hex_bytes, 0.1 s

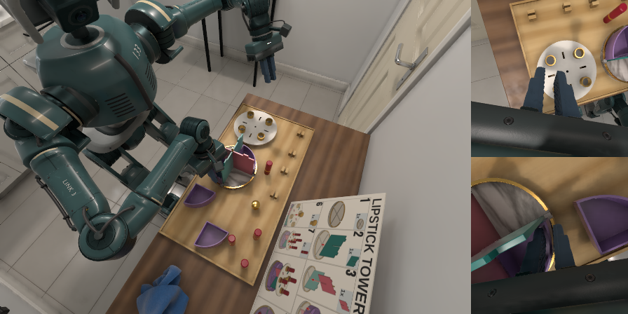R -63 646 300, 20 96 -19, -67 -1 -74, 12. L 115 489 590, 28 88 -38, -80 0 -60, 14. Base. Camera 701, 0 86 50, 100 0 0

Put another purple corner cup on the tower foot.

800800800800800800DF1800800800800800800E04800800800
